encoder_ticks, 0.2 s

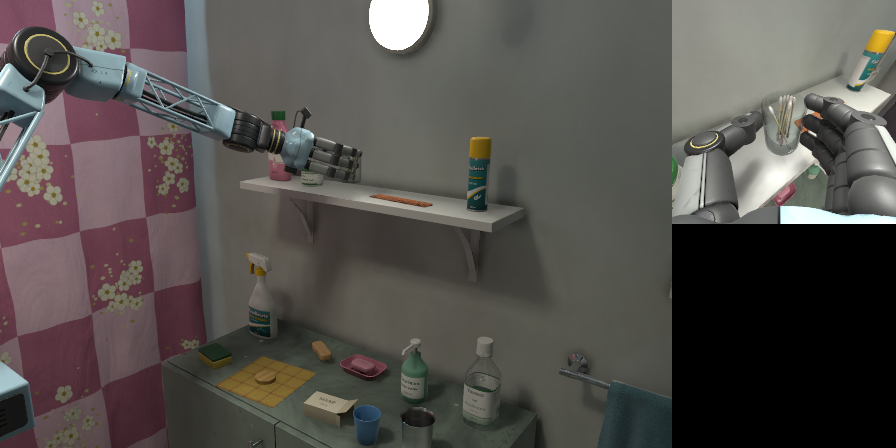R joints -31 39 -39 84 -74 25 -161, 1010 -76 597, 76 -58 -30, -61 -79 0, 51, tips 0 -39 176, 30 34 178, 0 36 178, -30 34 178. Torso joints 664. Camera -119 -974 805, 75 62 -25, 64 -77 -1
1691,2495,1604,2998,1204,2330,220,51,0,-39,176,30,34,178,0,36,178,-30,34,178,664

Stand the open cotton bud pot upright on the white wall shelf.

1696,2503,1607,2987,1205,2327,221,37,0,-31,174,30,30,177,0,31,177,-30,29,177,664
